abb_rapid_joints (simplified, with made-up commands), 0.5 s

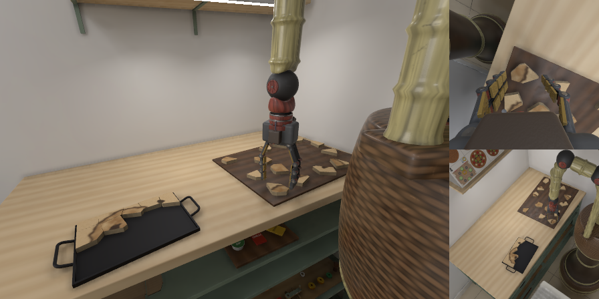R joints -35 27 39 111 -2 3 -107, 351 224 55, 0 0 -100, 60 80 0, 83. Torso joints 410. Base. Camera -232 392 385, 93 -1 -36, -3 -100 -5
MoveAbsJ [-34.9,26.6,39.4,110.9,-1.6,2.8,-107.0], v10, fine, tool0;
g_MoveTo 83.5;
Set_torso [410.3];
Set_base [0.0,0.0,0.0];

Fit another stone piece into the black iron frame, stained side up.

MoveAbsJ [-35.0,27.8,39.8,109.8,-2.0,2.3,-106.3], v20, fine, tool0;
Set_base [0.3,-0.2,0.0];
